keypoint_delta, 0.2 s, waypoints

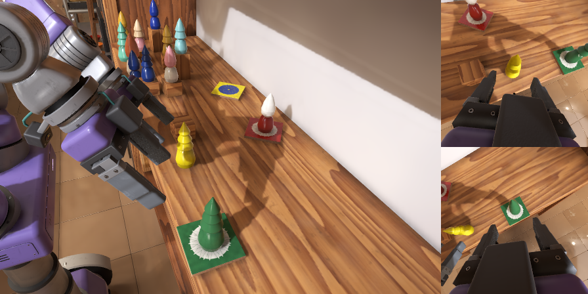R -79 281 285, 57 82 4, 7 0 -100, 77. L -115 362 515, 69 72 -8, -11 0 -99, 76. Camera 460, 3 62 78, 100 -5 0

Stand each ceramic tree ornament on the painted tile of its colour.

R500500500 L504502501502497498504497498
